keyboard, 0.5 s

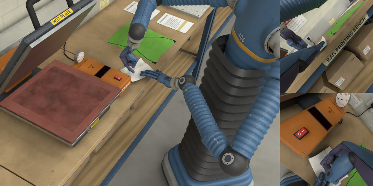R 97 1244 1517, 41 88 -23, -77 47 43, 0, tips 22 47 90, 15 43 143, 7 34 81, -9 31 71. L 245 1344 1491, -25 94 21, 72 33 -61, 31, tips 62 -120 84, 27 -160 111, 4 -172 117, -18 -163 112. Camera 2157, 7 68 73, 99 -11 0

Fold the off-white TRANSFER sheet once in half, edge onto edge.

R> a5 r10 w41 k1 l2 L> x1
